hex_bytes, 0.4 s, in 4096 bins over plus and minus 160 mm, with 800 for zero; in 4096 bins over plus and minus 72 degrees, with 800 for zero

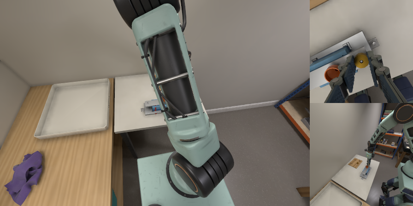R 101 624 458, -1 100 -1, 100 1 -4, 25. Base. Camera 713, 0 83 56, 100 0 0

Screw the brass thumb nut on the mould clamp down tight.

800800800800800800B50800800800
